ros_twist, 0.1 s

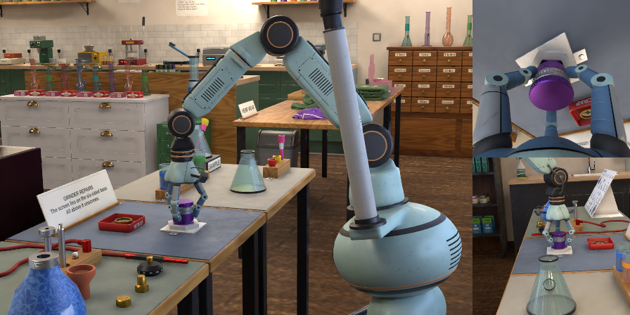R 393 262 42, 0 1 -100, 71 71 1, 49, tips 0 -33 145, 28 17 146, -27 16 146. Base. Camera -682 1743 539, 51 -84 -18, -86 -52 -1

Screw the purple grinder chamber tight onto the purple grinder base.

twist: {linear: {x: 0.000, y: 0.000, z: 0.000}, angular: {x: -0.01, y: 0.08, z: -2.09}}
gripper: {position: 0.034}
thumb: {thumb_x: 0.000, thumb_y: 0.000, thumb_z: 0.000}
index: {index_x: 0.000, index_y: 0.000, index_z: 0.000}
middle: {middle_x: 0.000, middle_y: 0.000, middle_z: 0.000}
cmd_vel: {linear: {x: 0.000, y: 0.000}, angular: {z: 0.00}}
